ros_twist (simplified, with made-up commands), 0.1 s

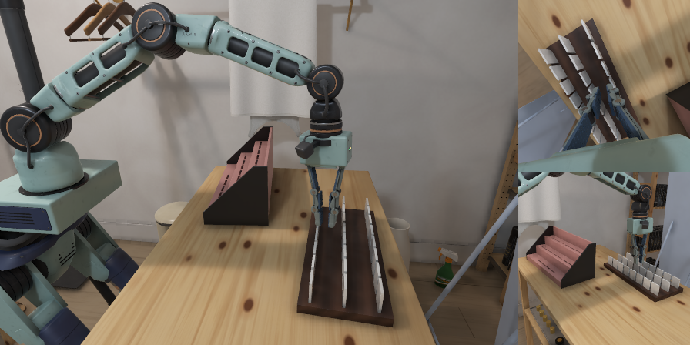R 686 -16 120, 5 -8 -100, -96 26 -6, 16. Base. Camera 647 -646 482, -15 91 -38, 99 15 -3

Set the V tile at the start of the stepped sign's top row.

twist: {linear: {x: -0.053, y: 0.027, z: -0.048}, angular: {x: -0.09, y: 0.19, z: 0.67}}
gripper: {position: 0.016}
cmd_vel: {linear: {x: 0.000, y: 0.000}, angular: {z: 0.00}}
